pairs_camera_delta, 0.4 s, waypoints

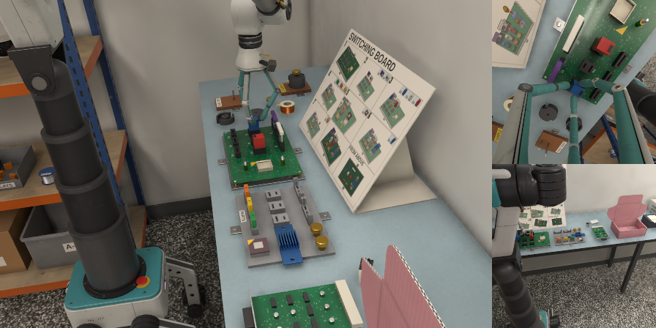R 27 -126 1253, 7 84 53, -99 13 -6, 26, tips 0 -17 197, 18 9 199, -19 11 198. Base. Camera 616, -9 -84 -53

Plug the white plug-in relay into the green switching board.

position x=+7 y=-13 z=-48 rotation rx=-0.1 ry=+0.0 rz=-0.1 grip=+17 thumb thumb_x=+0 thumb_y=-11 thumb_z=+2 index index_x=+7 index_y=+5 index_z=+1 middle middle_x=-5 middle_y=+3 middle_z=+1 | base forward=+0 left=+0 turn_left=+0.0
